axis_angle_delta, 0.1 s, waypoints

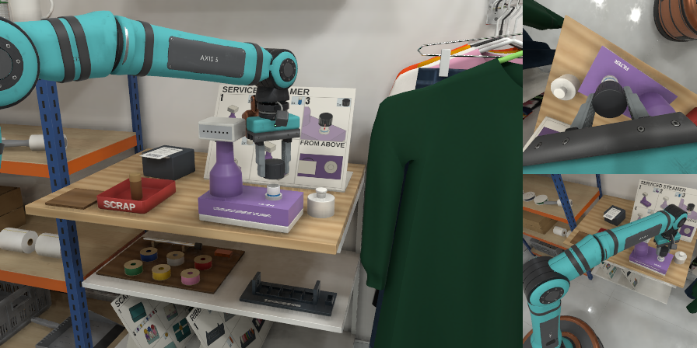R 807 -66 129, 0 0 -100, -91 41 0, 49. Camera 30 -729 443, 71 64 -30, 67 -75 -1

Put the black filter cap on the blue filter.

position: 0.0 -0.1 -2.9; rotation: -0.25 0.48 -0.84 0.5; gripper: 3.9
